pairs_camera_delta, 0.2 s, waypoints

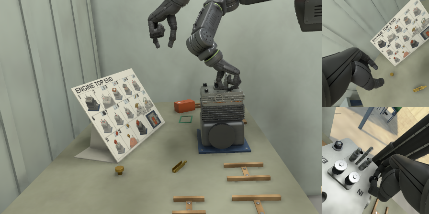R 238 -57 986, 8 96 28, 100 -8 -1, 2, tips 14 29 91, 16 50 92, 5 37 53, -8 35 47, -18 35 42. L 9 -176 788, 8 96 27, 90 5 -43, 14, tips 12 -21 104, 13 -59 106, 5 -37 62, -8 -33 55, -18 -33 50. Base. Camera 1184, -8 -96 -27

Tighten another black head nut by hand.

R: position x=+0 y=+2 z=-4 rotation rx=+1.0 ry=+12.0 rz=+3.4 grip=-2 thumb thumb_x=+5 thumb_y=+26 thumb_z=-21 index index_x=+6 index_y=-27 index_z=-23 middle middle_x=+0 middle_y=+0 middle_z=+0 ring ring_x=+0 ring_y=-1 ring_z=+1 little little_x=+1 little_y=-1 little_z=+0 | L: position x=+0 y=+0 z=-1 grip=+1 thumb thumb_x=+0 thumb_y=+0 thumb_z=+0 index index_x=-1 index_y=+0 index_z=+0 middle middle_x=+0 middle_y=+0 middle_z=+0 ring ring_x=+0 ring_y=+0 ring_z=+0 little little_x=+0 little_y=+0 little_z=-1 | base forward=+0 left=+0 turn_left=+0.0
